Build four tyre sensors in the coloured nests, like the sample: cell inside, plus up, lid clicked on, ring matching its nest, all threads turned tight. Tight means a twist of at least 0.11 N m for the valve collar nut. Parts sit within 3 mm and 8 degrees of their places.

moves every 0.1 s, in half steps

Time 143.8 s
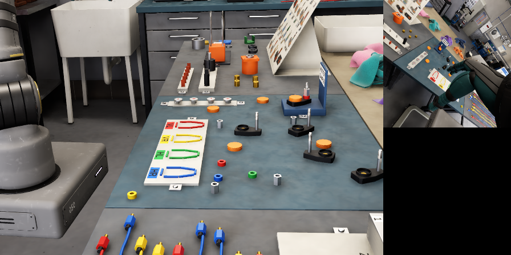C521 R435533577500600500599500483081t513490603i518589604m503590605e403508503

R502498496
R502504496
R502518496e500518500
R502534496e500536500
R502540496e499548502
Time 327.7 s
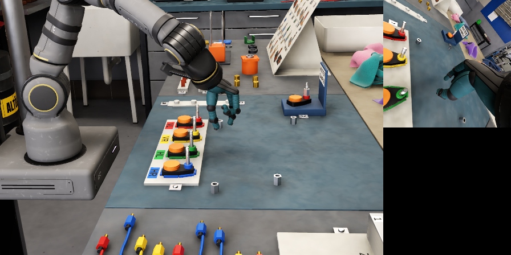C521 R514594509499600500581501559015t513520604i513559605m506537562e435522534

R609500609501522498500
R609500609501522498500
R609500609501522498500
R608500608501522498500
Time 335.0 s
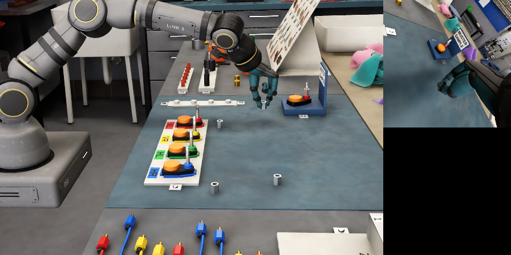C521 R538595546500600500588500547003t514528604i514549605m506537553e440540544

R421436470500404500500
R407462468500386500500
R399484466502376501500
R397494465502372501500e516512459
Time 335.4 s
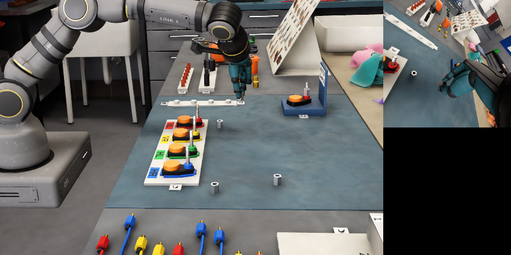C521 R522589541501600499541500591003t514528604i514549605m506537553e438536534

R396498463501372503500
R398500463501372503500
R397500465501372503500
R400502467501378503500
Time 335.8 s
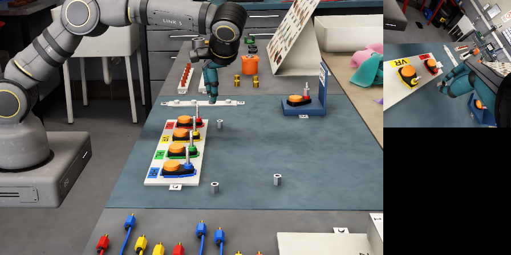C521 R505589535501600499468501595002t514528604i514549605m506537553e440538530

R422516473501404503500
R446528483500434504500
R471526490500464504500
hold
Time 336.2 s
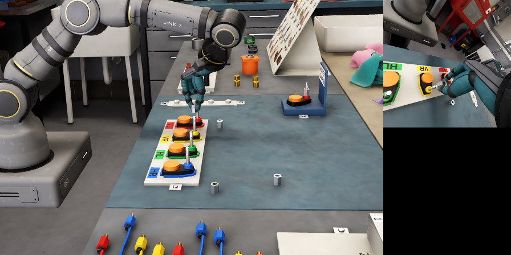C521 R496592532500600500435500576002t514528604i514549605m506537553e439537530

hold
hold
hold
R501500498
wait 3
R501508498
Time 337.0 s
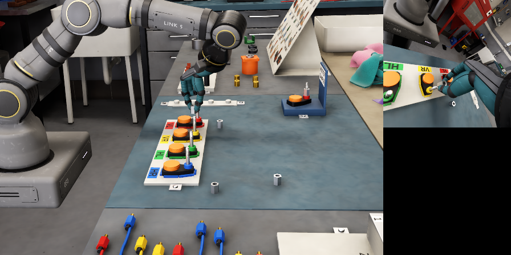C521 R496593532500600500434500575002t514528604i514549605m506537553e440538530

R503516499501500498500
R503520499
R503518499
R501512498
